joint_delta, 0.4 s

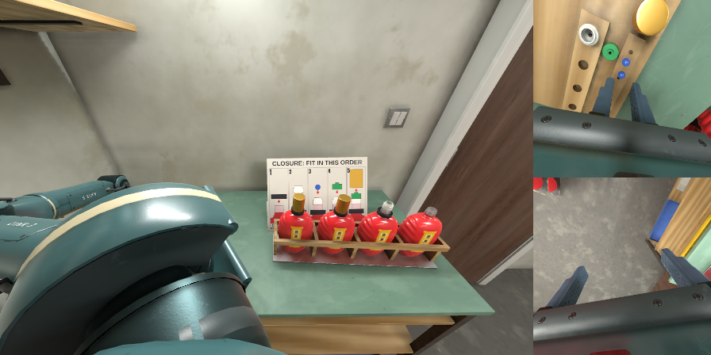R joints -23 125 34 115 -59 82 -140, 377 -299 343, 0 0 -100, 0 100 0, 110. L joints 95 140 -114 77 -89 69 -83, -59 699 74, 0 0 -100, -36 -93 0, 25. Torso joints 442. Base. Head 56 32. Camera 79 74 591, 47 70 -54, 83 -56 0

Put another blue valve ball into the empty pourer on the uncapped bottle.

L537484444467493465493500 B500500500
